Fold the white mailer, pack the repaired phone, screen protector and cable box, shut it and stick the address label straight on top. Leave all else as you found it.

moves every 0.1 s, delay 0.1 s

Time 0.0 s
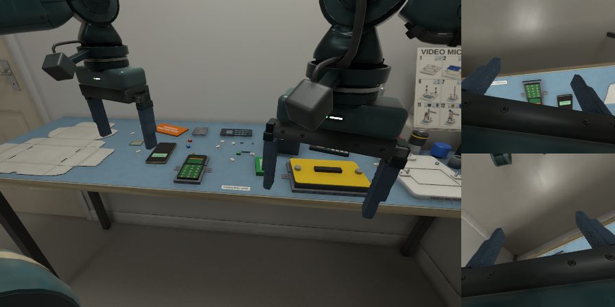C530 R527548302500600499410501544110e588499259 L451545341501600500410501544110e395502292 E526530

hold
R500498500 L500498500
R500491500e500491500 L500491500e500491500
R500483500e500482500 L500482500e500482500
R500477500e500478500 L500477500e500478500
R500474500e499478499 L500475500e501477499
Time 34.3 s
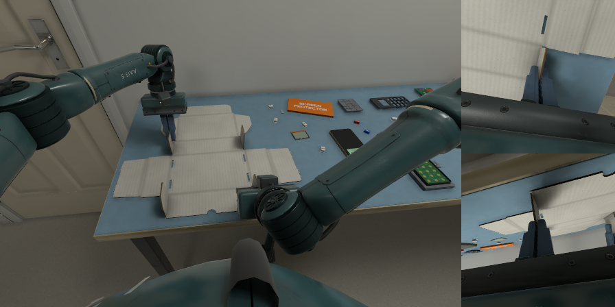C546 R515603320492574567401499489002e581524303 L458605367503597474400500490002e424546313 E504546

R501495508478501496506 L498497498511500502506
R501495510474501496500 L498496498513500502500
R501496512472501497500 L498496497515501502500
R499496514470501497506 L499496496516501502500
R498497515469501497500 L500496495516501502506
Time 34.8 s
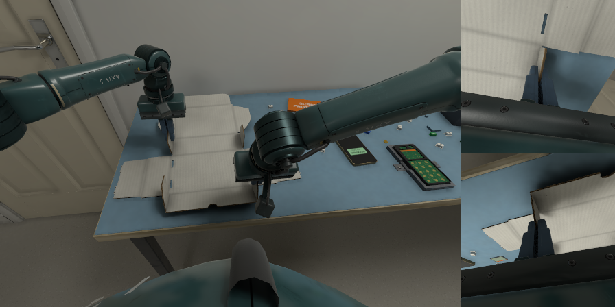C546 R515601326498597525401501490003e584518300 L457603365499600500401499489003e409543308 E504546

R498499515469501497500 L501496494515501502500
R498502516469501497500 L501497493515501501500
R498506517472501498500 L502497494515502501500
R498512518484501499500 L502497494515502501500
R498518519 L502498493516501501500
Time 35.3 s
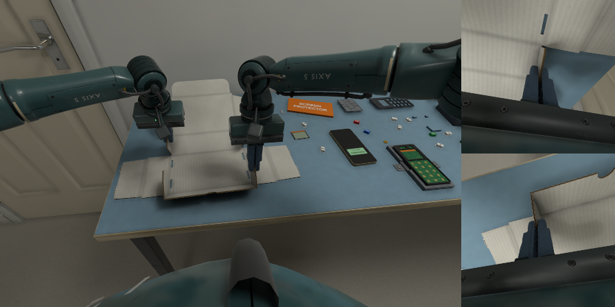C546 R514601335502596473401499490003e571529306 L457601362496596529401499489003e399542302 E504546

R498523517 L502499493516501501500
R499524514 L502499493516502502500
R499521508 L502500492518502502500
R500516503 L502500489522501503500
R500514501 L503504487521501503500
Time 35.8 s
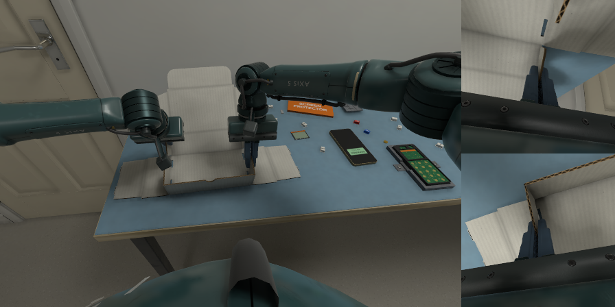C546 R513608342502596474400500490003e566534307 L458600357492576565401499489003e392545297 E504546

R500513500 L503507485517501502500
R500511499 L503511483509502501500
L503515482
L503518482497501500506
R500506499500500500500 L503519484
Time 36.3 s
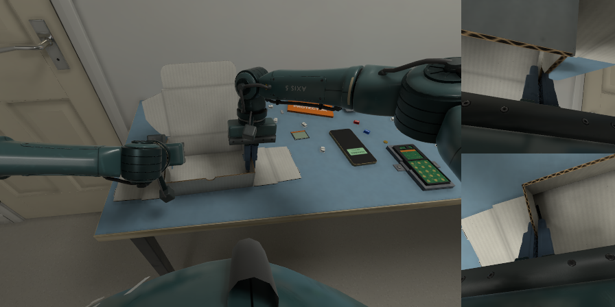C546 R513610342502597474400500490003e565536308 L459602350492565576401501489003e391550295 E504546

L502519490
R500505499 L501517496
L501513499
hold
L500511500497501501500
hold
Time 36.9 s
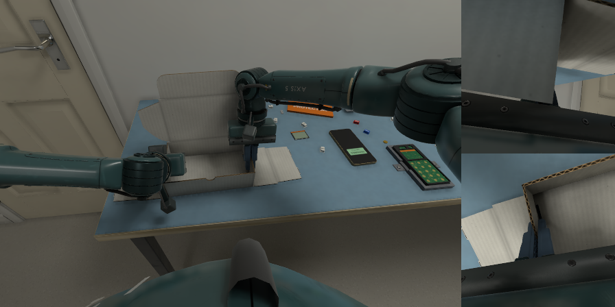C546 R513610342502596474400500490003e565536308 L459606348492566575401501489003e391552295 E504546

R500504499500500500519 L500511500498501501490
R498502499
R497497501
R498487504
R500480506
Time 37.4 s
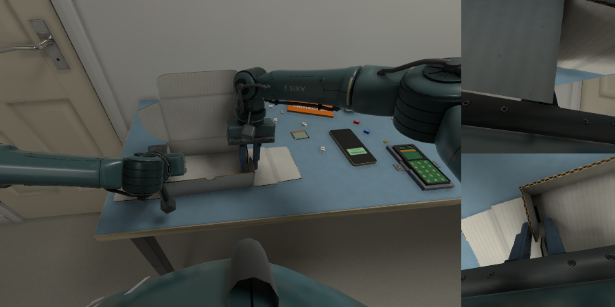C546 R512608342502596474401500490022e565535308 L459606348492566575401501489002e391552295 E504546

R501477507
R505477506501500500478
R521480502505499500500
R538484499509499501500e546477489
R545494506511499502500
